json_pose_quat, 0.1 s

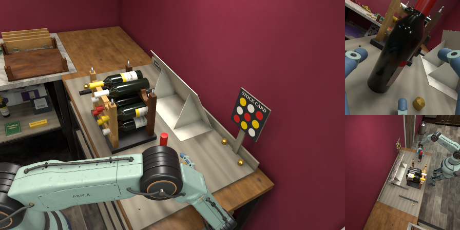R 490 10 100, -15 99 0, 99 15 0, 121, tips 0 -68 146, 59 35 146, -59 34 147. Base. Camera 127 -448 868, 44 62 -65, 86 -49 11
{"arm": {"position": [0.490, 0.010, 0.100], "rotation": [0.536, -0.462, -0.535, -0.462], "gripper": 0.121, "thumb": [0.000, -0.068, 0.146], "index": [0.059, 0.035, 0.146], "middle": [-0.059, 0.034, 0.147]}, "base": [0.000, 0.000, 0.000]}

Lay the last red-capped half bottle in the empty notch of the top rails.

{"arm": {"position": [0.490, 0.032, 0.101], "rotation": [0.534, -0.464, -0.533, -0.464], "thumb": [0.000, -0.069, 0.146], "index": [0.059, 0.034, 0.146], "middle": [-0.060, 0.035, 0.146]}}
